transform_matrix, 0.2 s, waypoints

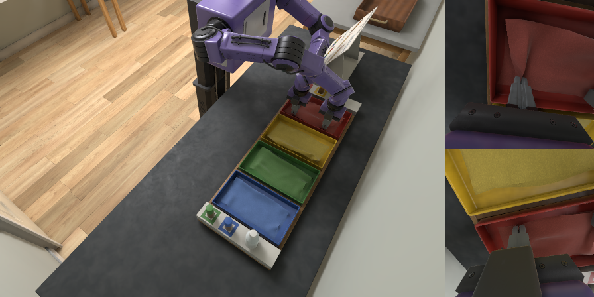R 532 -6 843, 0 0 -100, -100 4 0, 2. L 375 -1 840, 0 1 -100, 100 -4 0, 2. Base. Camera 600 -894 1800, -33 45 -83, 82 57 -3
right matrix: -0.035 -0.999 0.003 0.532 -0.999 0.035 -0.003 -0.006 0.003 -0.003 -1.000 0.843; gripper: 0.002
left matrix: 0.039 0.999 -0.002 0.375 0.999 -0.039 0.005 -0.001 0.005 -0.002 -1.000 0.840; gripper: 0.002
base: 0.000 0.000 0.000

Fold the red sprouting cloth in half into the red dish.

right matrix: -0.035 -0.999 0.002 0.532 -0.999 0.035 -0.002 -0.006 0.002 -0.002 -1.000 0.840; gripper: 0.000
left matrix: 0.038 0.999 -0.004 0.376 0.999 -0.038 0.006 -0.001 0.005 -0.004 -1.000 0.839; gripper: 0.000
base: 0.000 0.000 0.001
